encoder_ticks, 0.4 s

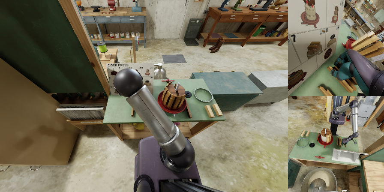R joints -46 52 -21 81 -23 61 118, 558 183 101, 1 -1 -100, 30 -95 1, 8, tips 15 30 125, 16 63 126, 6 43 74, -10 40 66, -21 39 60. Torso joints 696. Base. Camera 16 153 772, 59 -2 -81, -3 -100 0
1525,2634,1812,2974,1784,2738,3389,8,15,30,125,16,63,126,6,43,74,-10,40,66,-21,39,60,696,0,0,2048

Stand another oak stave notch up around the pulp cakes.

1493,2729,1843,2847,1887,2905,3560,8,15,30,125,16,63,126,6,43,75,-10,40,65,-21,39,59,696,0,0,2048
